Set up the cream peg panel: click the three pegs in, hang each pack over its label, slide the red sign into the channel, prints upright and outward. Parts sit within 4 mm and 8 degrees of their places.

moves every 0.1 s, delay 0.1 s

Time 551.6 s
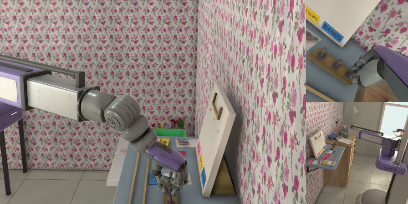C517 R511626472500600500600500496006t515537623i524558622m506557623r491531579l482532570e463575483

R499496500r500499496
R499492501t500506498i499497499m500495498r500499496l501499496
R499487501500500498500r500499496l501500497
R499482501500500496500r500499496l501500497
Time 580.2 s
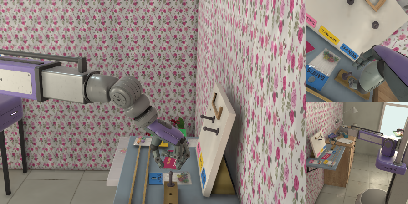C517 R513621495501600499600499496029t515525622i524569623m507570623r491531578l482532570e462570504

R499512501t500504500m500496500
R499510500t500504500i500498500m500497500
R499507500i500498500m500498500
Ri500498500
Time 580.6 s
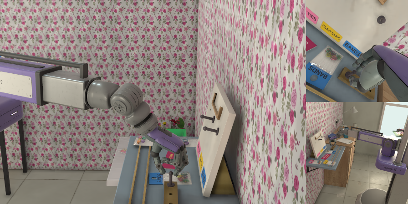C517 R512626496500600500600500496020t515530622i524567623m506564623r491531578l482532570e462574504

Ri500498500
Ri500497500
Rt500499500i500499500
Rt500506498m500497499r500500499l501500500
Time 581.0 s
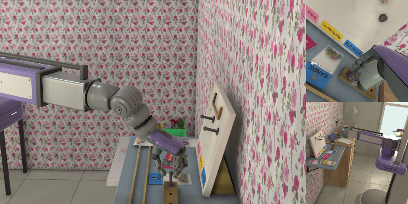C517 R512627496500600500600500496017t515532622i524564623m506563623r491531578l482532570e462575504

Rt500501500m500500501l500501501
Rt500502500m500499500
R499499500t501508497i499496499m500496498r500499497l501500498
Rt500499501i500501501m500501500r500500499l500500501
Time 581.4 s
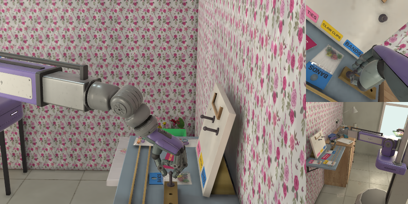C517 R512627496500600500600500496014t515534621i524564623m506562623r491531578l482532570e462575504

Rt500498501i500501501m500501501r500500501l500500501
Rt500501500i500501500m499500500r500500499l501500500
Rt499497501i500498500m500501500r500500501l501500501
Rt499502500i500496499m500497500r500500499
Rt499502501m500496501r500500501
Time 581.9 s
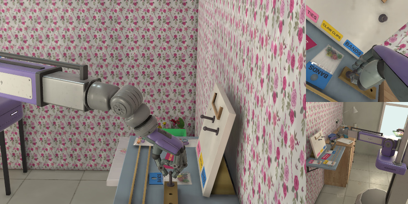C517 R512627496500600500600500496011t516536621i523563623m506561622r491531578l482532570e462575504

Rt500504500i500497499r500500499
Rt500504500i500499500m500495500
Rt500499500m500494499r500500499
Rm500499499
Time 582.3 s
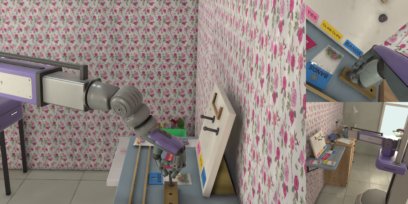C517 R512627496500600500600500496006t515537622i523560622m506557624r492531578l482532571e462575504

Ri500499500
Ri500499500
Ri500498499
Ri500496499
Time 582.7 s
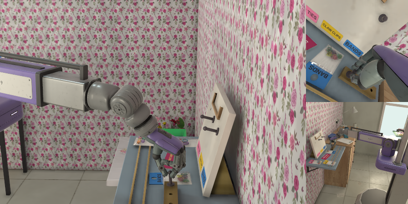C517 R512627496500600500600500496007t515536622i523560622m506556623r492531578l482532571e462575504

Ri500498500
Rt501505499i500503501m500499500
Rt501506498r500499496l501500498
Rt501506498i500501500m500498499l501499497
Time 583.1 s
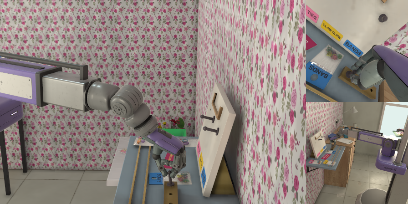C517 R512627496500600500600500496007t515536622i524559622m506556623r492531578l482532571e462575504

R499497500t500503499i499497499r500499496l501499497
R499494500r500499496l501500497
R500489501500501499500t500503499r500499496
R501484502499501498500m500498500r500499496l501500497
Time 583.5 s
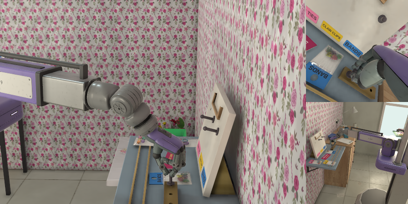C517 R512626496500600500600500496004t515539621i523560622m506555622r492530574l482531567e462574504

R502481506497502495500r500499496l501500497
R504482511496503491500
R506484516495504488500
R507486520494504485500r500500497
